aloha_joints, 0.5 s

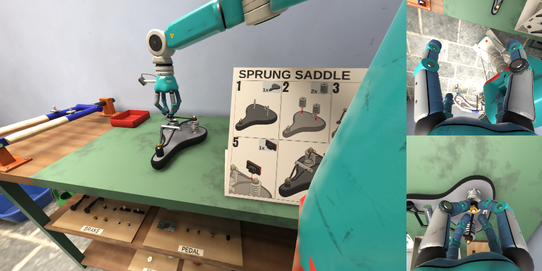R joints 83 56 -93 68 -77 72 -54, 563 -359 110, 0 1 -100, -19 -98 -1, 23, tips 0 -18 123, 18 0 123, 0 18 123, -18 0 123. L joints 134 21 -82 43 -51 112 -32, 420 -9 525, 0 0 -100, 0 -100 0, 126, tips 0 73 123, 73 0 123, 0 -73 123, -73 0 123. Torso joints 516. Base. Head -49 29. Camera 137 -68 277, 58 -66 -48, -75 -66 0
[2.338, 0.362, -1.438, 0.754, -0.893, 1.963, -0.563, 1.00, 0.000, 0.073, 0.123, 0.073, 0.000, 0.123, 0.000, -0.073, 0.123, -0.073, 0.000, 0.123, 1.440, 0.982, -1.624, 1.185, -1.338, 1.254, -0.935, 0.18, 0.000, -0.018, 0.123, 0.018, 0.000, 0.123, 0.000, 0.018, 0.123, -0.018, 0.000, 0.123, 0.516, 0.000, 0.000, 0.000, -0.849, 0.498]

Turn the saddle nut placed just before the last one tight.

[2.338, 0.362, -1.438, 0.756, -0.893, 1.962, -0.562, 1.00, 0.000, 0.073, 0.123, 0.073, 0.000, 0.123, 0.000, -0.073, 0.123, -0.073, 0.000, 0.123, 1.404, 0.977, -1.564, 1.174, -1.374, 1.281, -2.128, 0.13, 0.000, -0.014, 0.122, 0.013, 0.000, 0.121, 0.000, 0.014, 0.122, -0.012, 0.000, 0.121, 0.516, 0.000, 0.000, 0.000, -0.849, 0.498]
